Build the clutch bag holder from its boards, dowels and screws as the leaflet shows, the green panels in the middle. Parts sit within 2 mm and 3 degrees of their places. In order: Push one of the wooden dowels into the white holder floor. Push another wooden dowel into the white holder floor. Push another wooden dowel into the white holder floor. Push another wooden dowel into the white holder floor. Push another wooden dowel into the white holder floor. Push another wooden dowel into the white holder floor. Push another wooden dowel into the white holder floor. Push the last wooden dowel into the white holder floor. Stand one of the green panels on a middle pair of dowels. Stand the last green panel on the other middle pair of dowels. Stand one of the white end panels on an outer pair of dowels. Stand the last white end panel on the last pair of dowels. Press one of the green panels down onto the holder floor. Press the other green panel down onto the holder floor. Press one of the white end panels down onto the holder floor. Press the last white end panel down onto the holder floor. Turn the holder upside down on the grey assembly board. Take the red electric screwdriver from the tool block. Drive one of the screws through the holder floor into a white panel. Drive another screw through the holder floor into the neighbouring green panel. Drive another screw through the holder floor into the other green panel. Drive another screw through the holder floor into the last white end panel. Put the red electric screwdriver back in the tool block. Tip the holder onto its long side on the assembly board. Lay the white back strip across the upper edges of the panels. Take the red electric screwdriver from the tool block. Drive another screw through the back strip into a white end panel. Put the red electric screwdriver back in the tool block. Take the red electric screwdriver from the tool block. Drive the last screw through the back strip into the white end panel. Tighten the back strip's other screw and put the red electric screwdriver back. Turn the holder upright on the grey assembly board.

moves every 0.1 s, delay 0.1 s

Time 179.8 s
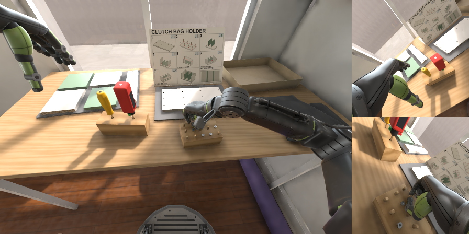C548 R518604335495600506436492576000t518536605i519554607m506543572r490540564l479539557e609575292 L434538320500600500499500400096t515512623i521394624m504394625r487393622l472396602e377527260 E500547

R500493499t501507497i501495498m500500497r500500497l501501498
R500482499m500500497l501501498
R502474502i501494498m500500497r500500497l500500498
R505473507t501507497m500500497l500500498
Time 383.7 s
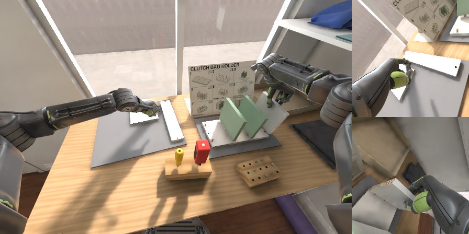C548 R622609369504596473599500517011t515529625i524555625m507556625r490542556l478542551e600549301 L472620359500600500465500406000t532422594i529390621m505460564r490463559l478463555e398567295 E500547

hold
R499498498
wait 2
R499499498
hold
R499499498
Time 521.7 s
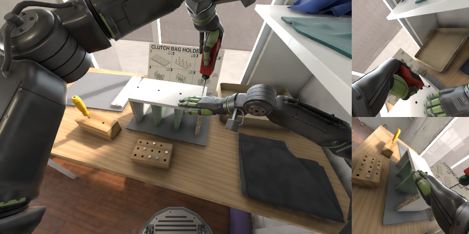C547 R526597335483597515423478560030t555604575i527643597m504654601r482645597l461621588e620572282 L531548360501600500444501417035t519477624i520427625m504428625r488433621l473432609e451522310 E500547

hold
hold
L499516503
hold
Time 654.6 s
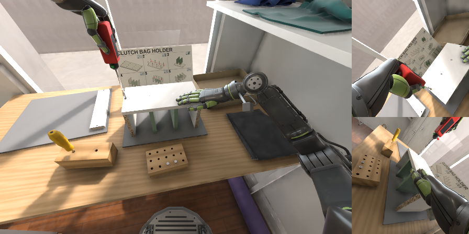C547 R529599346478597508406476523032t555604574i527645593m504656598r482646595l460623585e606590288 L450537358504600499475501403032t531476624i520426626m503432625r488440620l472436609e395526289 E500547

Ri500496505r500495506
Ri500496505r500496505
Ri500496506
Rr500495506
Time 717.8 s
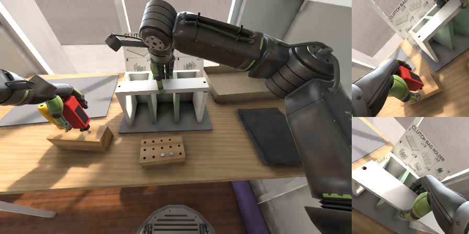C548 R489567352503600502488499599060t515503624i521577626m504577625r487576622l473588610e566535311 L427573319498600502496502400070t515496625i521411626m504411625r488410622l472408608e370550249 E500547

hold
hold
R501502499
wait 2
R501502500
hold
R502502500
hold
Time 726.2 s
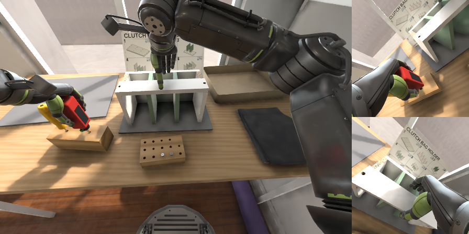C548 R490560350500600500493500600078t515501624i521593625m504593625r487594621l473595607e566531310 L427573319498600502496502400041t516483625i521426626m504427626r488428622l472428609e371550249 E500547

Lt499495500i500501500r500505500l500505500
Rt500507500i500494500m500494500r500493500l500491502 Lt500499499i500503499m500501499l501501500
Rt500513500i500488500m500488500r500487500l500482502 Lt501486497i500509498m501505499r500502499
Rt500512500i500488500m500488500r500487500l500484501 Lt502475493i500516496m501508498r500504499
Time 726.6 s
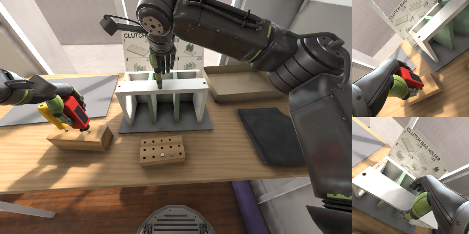C548 R490560350500600500493500600065t515507624i521587625m504587625r487587621l473585609e566531310 L427573319498600502496502400038t515480624i521427625m504427625r488431622l473431609e371550249 E500547

Rt500511500i500488500m500488500r500488500l500488500 Lt503468490i499519495m500509498r500505499
Rt500510500i500488500m500488500r500488500l500488500 Lt503468490i499519495r500505499
Rt500509500i500488500m500488500r500488500l500488500 Lt503467489i499521494m500510497l500501500
Rt500509500i500487500m500488500r500488500l500495500 Lr501505499
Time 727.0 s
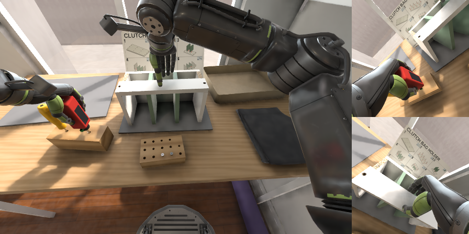C548 R490560350500600500493500600036t515520624i521571626m504571625r487571621l472567609e566531310 L427573319498600502496502400036t516478624i520427625m504428625r487431622l473431609e371550249 E500547

Rt500510500i500494500m500495500r500495500l500497500
Rt500509500i500494500m500494500r500495500l500498500
Rt500503499i500496499m500498499
Rt501512496i500490497m500493498
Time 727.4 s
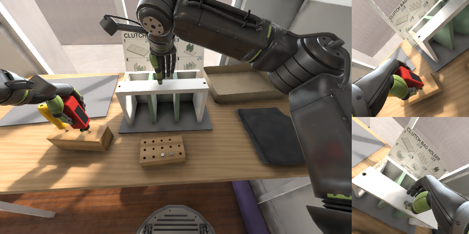C548 R490560350500600500493500600018t515530624i521563626m504564626r487564621l472564609e566531310 L427573319498600502496502400036t516478624i520427625m504428625r487431622l473431609e371550249 E500547

Rt500505499i500497499m500498500
Rt501515496i500493498m500496499
Rt499496502i500505502m500501501
Rt500503499i500499500m500498499 L501497499
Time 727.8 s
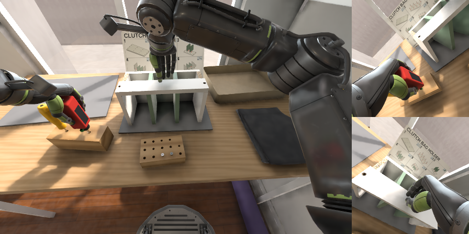C548 R490560350500600500493500600002t516541622i521556624m504559624r487562621l472564609e566531310 L427573319498600502496502400036t516478624i520427625m504428625r487432622l473431609e371550249 E500547

Rt499491503i500506502m500502501 L501488499
Ri500503501 L501477499
L501468499
L502464500
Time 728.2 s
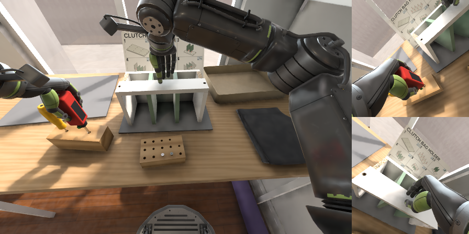C548 R490560350500600500493500600013t515533624i521561626m504561625r487562621l472564609e566531310 L427565319498600502496502400036t516479624i520427625m504428625r488432622l473432609e371549252 E500547

L502463500e503487512
R504501500 L501466499t501467489r500505498e504487511
R518510503 L501476499
R532518506 L503487499
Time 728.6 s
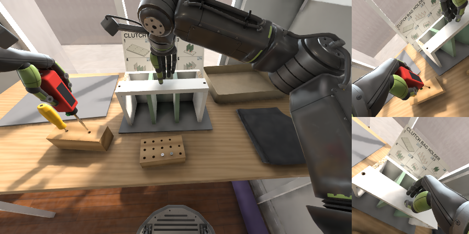C548 R493562351500600500493500600014t515532625i521561626m504561625r487562621l472564609e569533310 L427552319498600502496502400036t516479624i520427625m504428625r487432621l473432609e373544258 E500547

R529516506e526508498 L510488498
R518512502e515504498 L520485495
R510512501t495499500 L535489492
Rt493497500i500502500 L548495490499500500500
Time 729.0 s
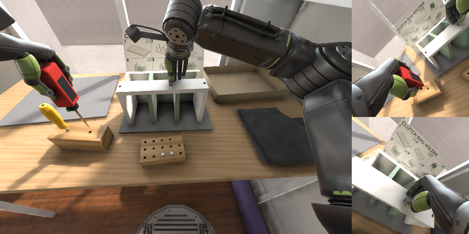C547 R500563353498600501493498600011t520535624i521560625m504561625r487562621l472564609e577534310 L435548317498600502496502400036t516479624i520427625m504428625r487432621l473432609e377539266 E500547

L555499490499500499500
R504512501t492496501 L556503489
Rt492496501i500503501 L555506488t500467489i500521495r501504499e527473529
Rt496501500i500501500m500500501 L554507488499500499500e531469525
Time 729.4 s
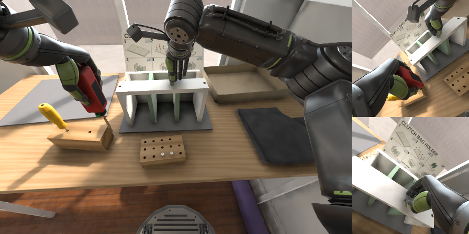C548 R500564353498600501492499600011t518535623i521560625m504560625r487562621l472564609e577534310 L456549312498600502496502400036t516479624i520427625m504428625r487432621l473432609e385533278 E500547

R503512501499501498500t497508498i500496499m500498500 L554507488e537471527
Rt498513496i500493498m500497499 L555508488e542469524
Rt498512496 L555509489e545467519
Rt499504499i500498500 L552508489499500499500e548473517
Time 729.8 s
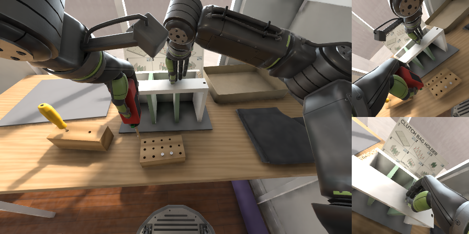C548 R500564353499600501493499600000t516544621i521554623m504556623r487562621l472564609e576534310 L482554306499600501496501400036t515479624i521428626m504428625r487432621l473432609e406515291 E500547

Rt500498501i500502502m500503502 L544506489e542482515
Rt500496502i500503502 L533505491
Rt500495502i500504502m500504502 L518502496
Rt499494502i500505502
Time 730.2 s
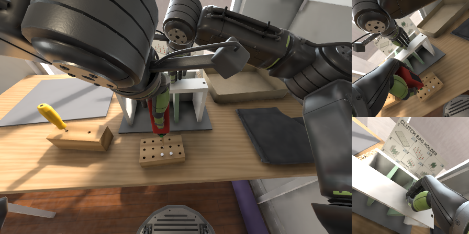C548 R500564354499600502493498600000t516542622i521555623m504557623r487562621l472564609e576534310 L496557302499600500497500400036t515479624i521428626m504428625r487432621l473432609e421509296 E500547

Rt499493502 L500498500
Rm500504502
Rt499492502i500505502
hold
Ri500506502 L501499501
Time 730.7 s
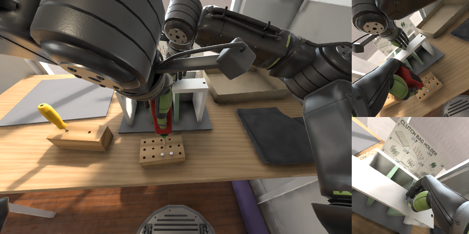C548 R500564353499600502493498600000t516541622i521555623m504557624r487562621l472564609e576534310 L496556302500600500497500400036t515479624i521428626m504428625r487432622l473432609e421509296 E500547

hold
L500499501
hold
hold
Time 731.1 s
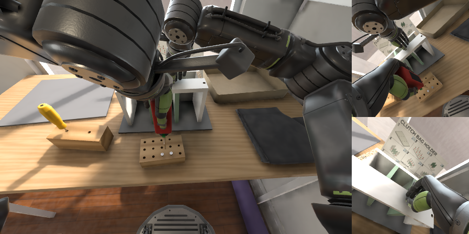C548 R500564353499600502493498600001t516540622i521555623m504557624r487562621l472564609e576534310 L496557303500600500497500400036t515479624i521428626m504428625r487432622l473432609e421510296 E500547

hold
L506499500499499498500
L511500500498499497500
L509500500498500498500
hold
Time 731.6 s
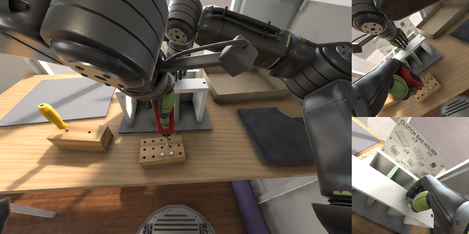C548 R500564353499600502493498600001t516540622i521555623m504557624r487562621l472564609e576534310 L498557303502600498497499400036t515479624i521428626m504428625r487432622l473432609e422510297 E500547

hold
hold
L502502499
L503505498
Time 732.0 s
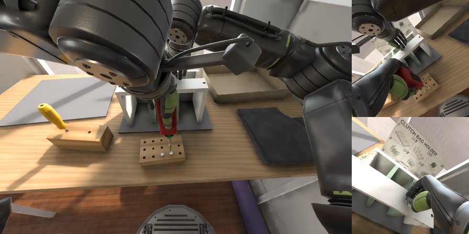C548 R500564353499600502493498600001t516540622i521555623m505557624r487562621l472564609e576534310 L499558302503600498497498400036t515479624i521428626m504428625r487432622l473432609e423510297 E500547

L503505498
L502504499
hold
hold
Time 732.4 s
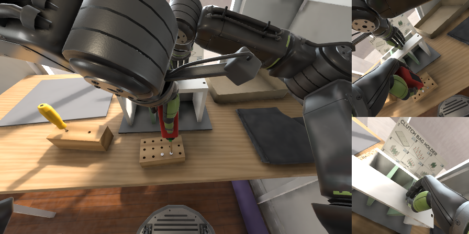C548 R500564353499600502493498600001t516540622i521555623m505557624r487562621l472564609e576534310 L499560302503600498497498400036t515479624i521428626m504428625r487432622l473432609e424511298 E500547

hold
L500502501
L499504501
L499505501
L500506501
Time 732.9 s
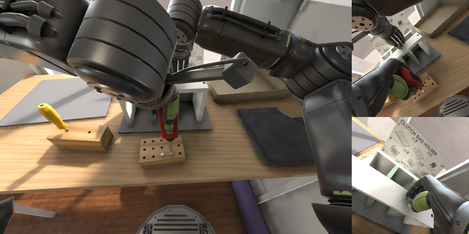C548 R500564353499600502493498600001t516540622i521555624m505557624r487562621l472564609e576534310 L499561302503600498497498400036t515479624i521428626m504428625r487432621l473432609e423511298 E500547

L500508500
L500509500
L500508500
L500508500t503467489
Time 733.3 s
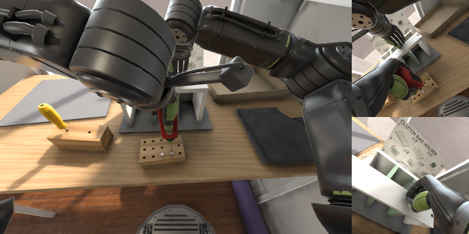C548 R500564354499600502493498600002t516540622i521556624m505558624r487562621l472564609e576534310 L499562303503600499497499400036t515479624i521428626m504428625r487432621l473432609e423512299 E500547

hold
hold
hold
L500507500
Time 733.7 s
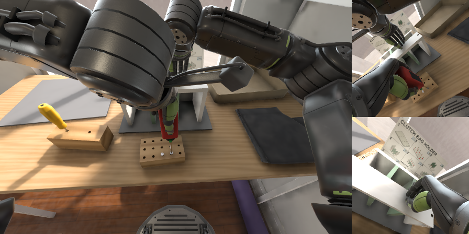C548 R500564354499600502493498600002t516540622i521556624m505558624r487562621l472564609e576534310 L499562303503600499498499400036t517479624i520427626m504429625r487433621l473432609e423512299 E500547

L500503500
L500498500
L501492500
L501485500
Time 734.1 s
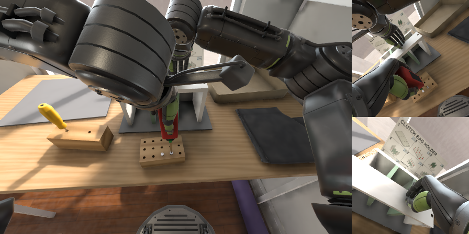C548 R500564353499600502493498600002t516540622i521556624m505558624r487562621l472564609e576534310 L499561302503600498497498400036t517479624i520427626m504428625r487432621l473432609e423511298 E500547

L501477500
L501473501
L501473501
L500477501
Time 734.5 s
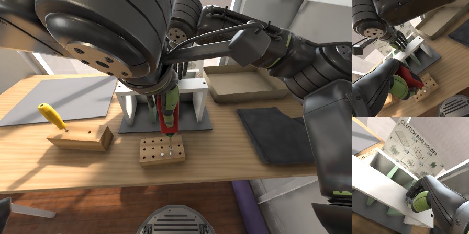C548 R500564353499600502493498600002t516540622i521556624m505558624r487562621l472564609e576534310 L499552302503600498497498400036t517479624i521427626m504428625r487432621l473432609e423508295 E500547

L500486501
hold
hold
L501499500
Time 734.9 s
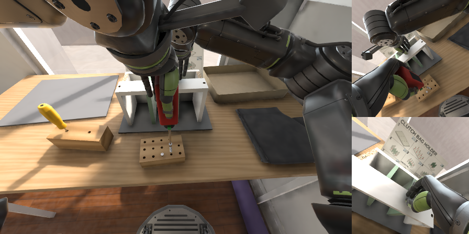C548 R500564353499600502493498600002t516540622i521556624m505558624r487562621l472564609e576534310 L499547302503600498497498400036t517479624i521427626m504428625r487432621l473432609e423507295 E500547

L499497500
L491489498501501500500
L481479497501503500500e477492482
L471470500501504501500e467491473
L464464506500503501500e465500476
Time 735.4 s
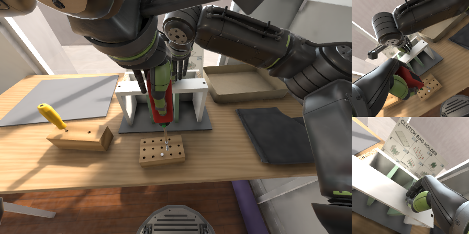C548 R500564353499600501493498600002t516540622i521556624m505558624r487562621l472564609e576534310 L493541301503600499494499400036t517479624i521427626m504428625r487432621l473432609e414505288 E500547

L461464513500503500500e468509483
L462466521500503500500e471508482
L465469528500503501500e477505483
L467472532500503501500e484506490
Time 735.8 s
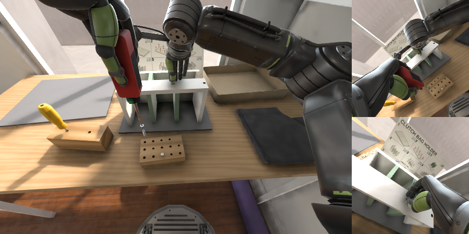C548 R500564353499600502493498600002t516540622i521556624m504558624r487562621l472564609e576534310 L476526308503600499489499401036t517479624i521427626m504428625r487432621l473432609e401508280 E500547

L469475537500503501500e490508498
L471478542500502501500e496507503
L475481544500502500500e501505506
L477484546501503500500e504504508
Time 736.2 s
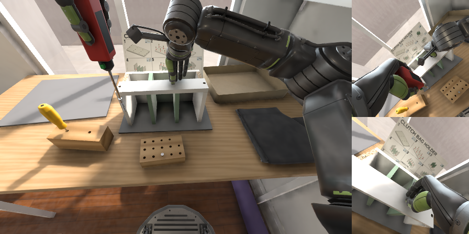C548 R500564353499600502493498600002t516540622i521556624m504558624r487562621l472564609e576534310 L463516324502600498485498401036t517479624i521427626m504428625r487432621l473432609e399511281 E500547

L479487548501503501500e509502511
L482490548500502501500e513500513
L488495541500502500500e512501512
L493499530500502500500
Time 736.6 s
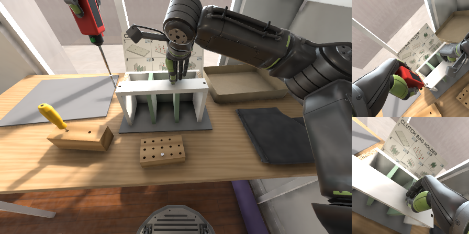C548 R500564353499600501493498600002t516539622i521556624m504558624r487562621l472564609e576534310 L453511345503600498481498402036t517479624i521427626m504428625r487432621l473432609e404511286 E500547

L497501516
hold
L502498500
hold
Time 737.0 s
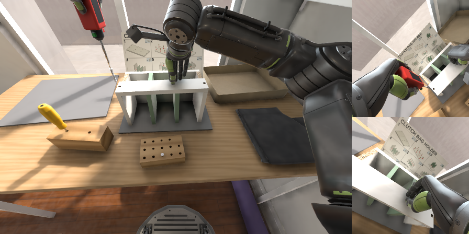C548 R500564353499600501493499600002t516539622i521555624m504558624r487562621l472564609e576534310 L452512351502600497480498402036t517479624i521427626m504428625r487432621l473432609e405512287 E500547

L502498499501500500500
L504498498502500500500
L506497497503500499500
L505497498503500499500
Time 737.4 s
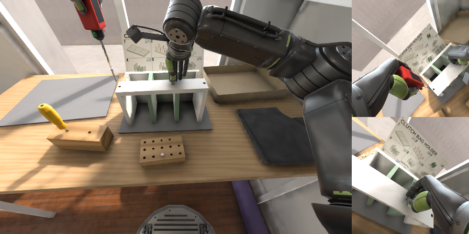C548 R500564353499600501493499600002t516539622i521555624m504558624r487562621l472564609e576534310 L452512350503600499480500402036t517479624i521427626m504428625r487432621l473432609e404512287 E500547

hold
Lt503467489
hold
L502499499
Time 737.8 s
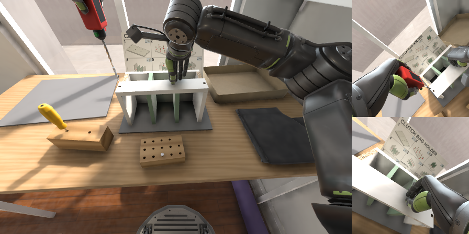C548 R500564353499600501493499600002t516539622i521555624m504558624r487562621l472564609e576534310 L453511350504600502480502402036t517479624i521427626m504428625r487432621l473432609e404512287 E500547

R501512499 L504504497
R501513499 L505509494
L503510495
L502508498
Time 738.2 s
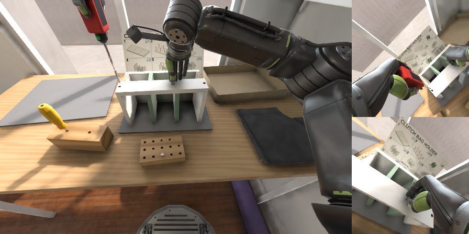C548 R500564353499600502493498600002t516539622i521556624m504558624r487562621l472564609e576534310 L454514348504600502480502402036t518479624i521427626m504429625r488433621l473432609e401514286 E500547

L502508500
L501511501
hold
hold
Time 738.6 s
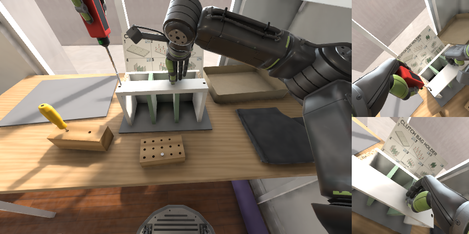C547 R500564354499600502493498600003t516540622i521556624m505558624r487562621l472564609e576535311 L454515348504600503480504402035t519479624i520427626m504429624r488433621l473432609e400515287 E500547

L501511504
hold
hold
L500507504
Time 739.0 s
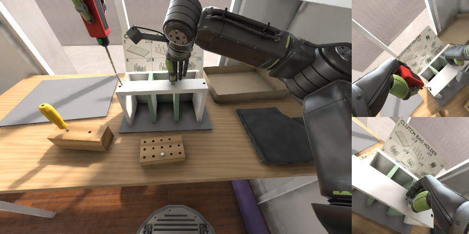C547 R500564354499600502493498600003t516540622i521556624m505558624r487562621l472564609e576535311 L454515348504600503480504402035t520479624i520427626m504429624r488434621l473432609e400515287 E500547

L500502503
L500499504
L499495505
L498491506
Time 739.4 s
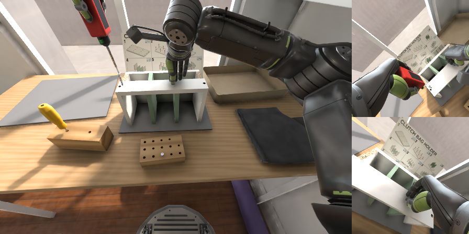C548 R500564353499600502493498600003t516539622i521556624m505558624r487562621l472564609e576534310 L454514348504600501480502402036t519479624i520427626m504429625r488434621l473432609e402514287 E500547

L498489506500500501500
L499492505
hold
L501499501
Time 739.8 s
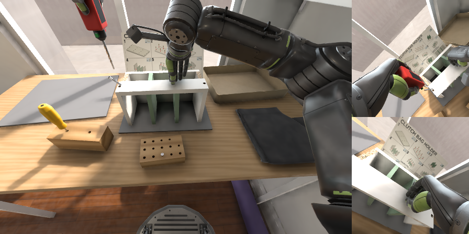C548 R500564353499600502493498600003t516539622i521556624m505558624r487562621l472564609e576534310 L453512350503600501480502402036t519479624i520427626m504429625r488434621l473432609e404513287 E500547

hold
hold
hold
hold
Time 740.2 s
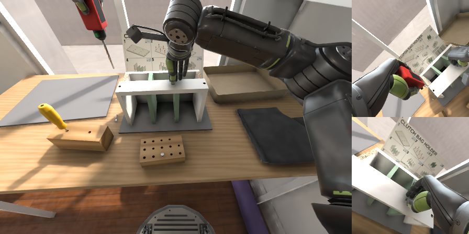C548 R500564353499600501493498600003t516539622i521556624m504558624r487562621l472564609e576534310 L453512350503600501480502402036t519479624i520427626m504429625r488434621l473432609e404513287 E500547

L502499502
hold
hold
hold
